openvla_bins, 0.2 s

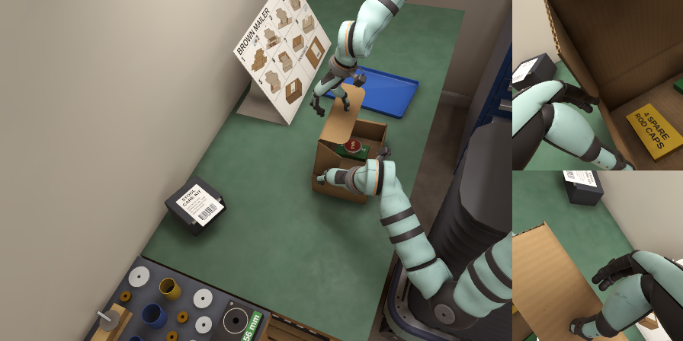R 196 -154 1045, 40 62 68, -90 11 42, 50, tips 13 8 104, 18 70 105, 4 70 105. L 219 32 1074, 25 26 93, 93 19 -31, 80, tips 15 7 104, 19 -86 105, 3 -85 105. Base. Camera 996, -13 -58 -81

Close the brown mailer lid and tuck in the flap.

137 134 131 134 105 130 156 128 128 128 128 128 128 128 128 128 128 128 128 128 128 128 250 128 128 128 127 128 128 128 128 128 128 128 128
